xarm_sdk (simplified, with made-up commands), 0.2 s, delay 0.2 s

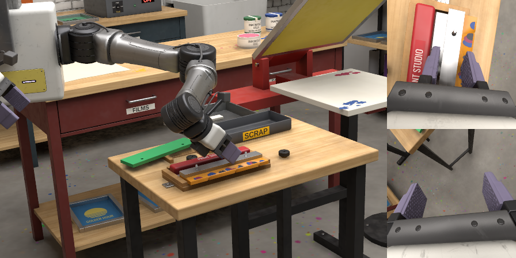R 492 57 198, 5 63 -77, 98 -19 -9, 94. L 541 544 57, -24 65 -72, 94 34 0, 37. Camera 1976 241 608, -94 15 -32, 17 98 -6
right.set_servo_cartesian([491.7, 56.7, 198.4, -173.5, -39.1, 74.8])
right.set_gripper_position(850)
left.set_servo_cartesian([541.5, 544.3, 56.6, -180.0, -43.7, 110.1])
left.set_gripper_position(331)

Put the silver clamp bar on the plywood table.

right.set_servo_cartesian([491.7, 57.0, 198.3, -173.5, -39.1, 74.9])
left.set_servo_cartesian([541.3, 544.7, 49.0, -180.0, -43.6, 110.1])
